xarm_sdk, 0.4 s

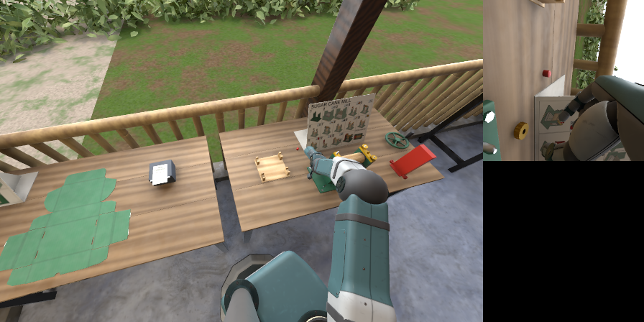R 621 497 839, 75 -2 -66, 3 100 0, 23, tips 15 21 124, 15 73 125, 6 44 74. Base. Head 60 57. Camera -25 234 1628, 27 47 -84, 86 -50 0
arm.set_servo_cartesian([620.7, 496.7, 839.2, -179.7, 48.8, 178.5])
arm.set_gripper_position(202)
arm.move_thumb(15.4, 20.5, 123.8)
arm.move_index(15.2, 73.1, 125.4)
arm.move_middle(5.8, 43.6, 73.6)
base.move(0.0, 0.0, 0.0)
head.move(59.9, 57.3)

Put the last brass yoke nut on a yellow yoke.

arm.set_servo_cartesian([620.6, 497.0, 834.2, -179.8, 48.8, 178.5])
arm.set_gripper_position(198)
arm.move_thumb(15.2, 19.9, 124.0)
arm.move_index(15.1, 72.7, 125.4)
arm.move_middle(5.7, 43.7, 73.9)
head.move(59.8, 57.3)
